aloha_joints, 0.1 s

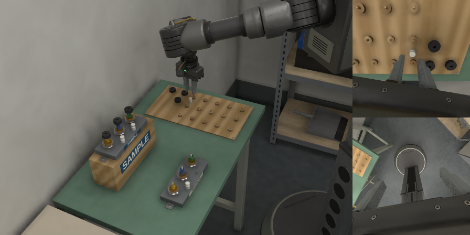R joints 132 15 -83 134 -70 40 -141, 306 -82 478, 0 0 -100, 0 -100 0, 110. L joints 59 61 -81 93 -73 -15 57, 444 458 71, -1 0 -100, 88 47 -1, 27. Torso joints 896. Base. Camera -889 1000 1125, 72 -26 -64, -37 -93 -5
[1.031, 1.056, -1.411, 1.622, -1.266, -0.264, 0.989, 0.24, 2.300, 0.264, -1.451, 2.345, -1.222, 0.698, -2.460, 1.00, 0.896, 0.000, 0.000, 0.000]

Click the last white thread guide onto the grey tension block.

[1.006, 1.036, -1.418, 1.586, -1.228, -0.279, 0.965, 0.24, 2.302, 0.264, -1.448, 2.346, -1.221, 0.701, -2.457, 1.00, 0.896, 0.000, 0.000, 0.000]
